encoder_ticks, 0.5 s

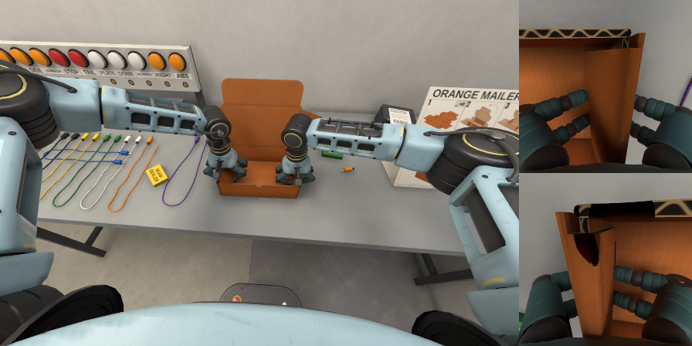R joints 88 25 -102 91 85 -84 -24, 475 -97 -2, 1 -14 -99, -2 99 -14, 3, tips 19 -6 106, 19 14 104, -19 14 105, -19 -5 106. L joints 111 30 -128 99 -74 61 149, 472 137 12, 0 0 -100, -1 100 0, 32, tips 19 21 109, 19 -27 112, -19 -27 112, -19 21 110. Torso joints 669. Base. Head 4 53. Camera 123 6 501, 60 4 -80, 6 -100 0
3053,2335,885,3086,3010,1092,1772,3,19,-6,106,19,14,104,-19,14,105,-19,-5,106,3311,2388,590,3172,1206,2746,3745,32,19,21,109,19,-27,112,-19,-27,112,-19,21,110,669,0,0,2048,2089,2650

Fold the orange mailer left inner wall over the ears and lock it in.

3040,2333,878,3076,3004,1105,1765,0,19,1,100,19,4,97,-19,2,96,-19,7,95,3312,2398,587,3170,1206,2748,3734,0,19,5,100,19,-5,98,-19,-5,98,-19,0,96,668,0,0,2048,2090,2650
